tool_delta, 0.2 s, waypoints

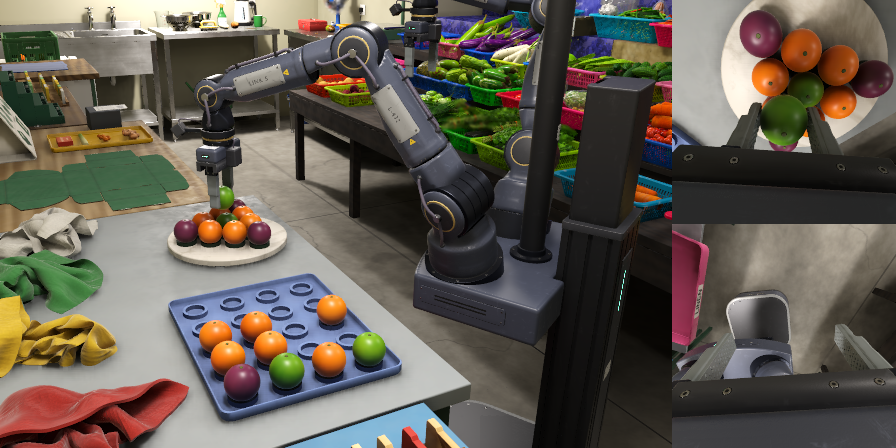R 220 256 1729, 0 100 0, 58 0 81, 110. L -242 468 1325, 0 100 0, 32 0 95, 48. Base. Camera 586, 0 37 93, 100 0 0

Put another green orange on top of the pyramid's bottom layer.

R500500500 L501500528500500500496 B500500500
